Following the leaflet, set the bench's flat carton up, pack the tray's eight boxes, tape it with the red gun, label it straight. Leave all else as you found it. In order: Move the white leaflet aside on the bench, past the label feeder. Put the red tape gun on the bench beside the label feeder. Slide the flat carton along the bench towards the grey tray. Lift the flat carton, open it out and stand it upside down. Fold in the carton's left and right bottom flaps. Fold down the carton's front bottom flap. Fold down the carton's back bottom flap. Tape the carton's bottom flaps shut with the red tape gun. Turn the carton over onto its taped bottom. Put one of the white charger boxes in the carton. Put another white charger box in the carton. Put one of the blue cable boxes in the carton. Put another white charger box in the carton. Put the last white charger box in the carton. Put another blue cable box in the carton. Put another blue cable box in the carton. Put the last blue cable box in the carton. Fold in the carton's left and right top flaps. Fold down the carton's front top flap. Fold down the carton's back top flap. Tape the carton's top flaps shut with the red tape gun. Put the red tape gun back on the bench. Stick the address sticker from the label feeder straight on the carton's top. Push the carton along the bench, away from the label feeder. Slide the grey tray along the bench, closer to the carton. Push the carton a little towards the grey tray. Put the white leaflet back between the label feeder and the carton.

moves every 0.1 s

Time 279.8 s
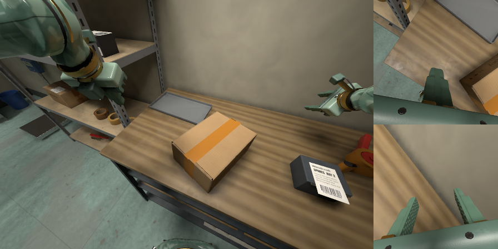C545 R634579363511559580564434540060e628565248 L448556327502591542600500495000e380517277 E503545

B486541453
B485545448
B484549445
B483551442
B483552441
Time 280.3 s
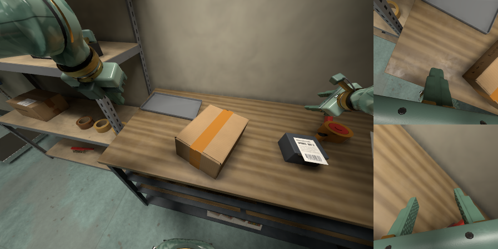C545 R634579363511559580564434540060e628565248 L448556327502591542600500495000e380517277 E503545

B483552441
B483549444
B484546447
B486542452
B487537458
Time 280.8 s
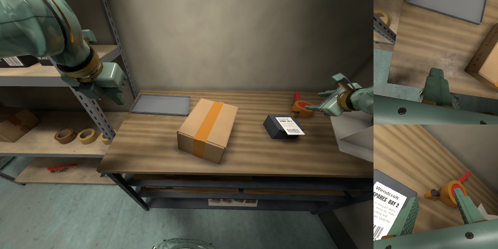C545 R634579363511559580564434540060e627565246 L448556327502591542600500495000e379517279 E503545

B489531465
B492524473
B494516481
B497509490
hold
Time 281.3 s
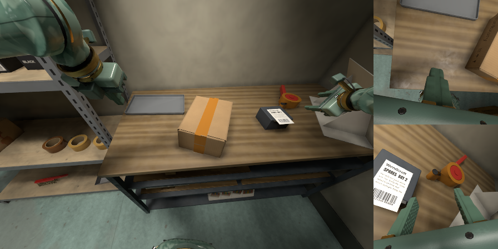C545 R634579363511559580564434540060e628565248 L448557327502591542600500495000e380517277 E503545

hold
hold
hold
R499499498500499499488
R498501495500494497500
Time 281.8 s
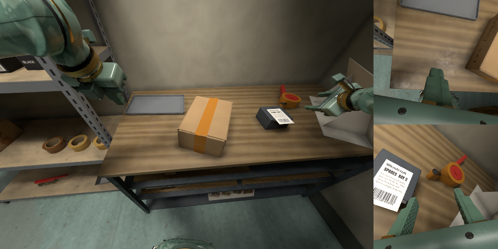C545 R634579362511559580563434540058e628565248 L448556327502591542600500495000e380517277 E503545

R497504490500488494500
R495506485501481490500
R494507482501477488500
R493508480501475487500
R493509479501474486500
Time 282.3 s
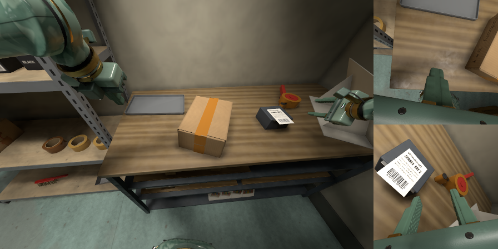C545 R632582355494557582534424556048e633560238 L448556327502591542600500495000e380517277 E503545

R493508479501474486500
R493508479500474487500
R493509479500474487500e502497489
R493509479501476488500e501501491
R495508482501480490500e500502494
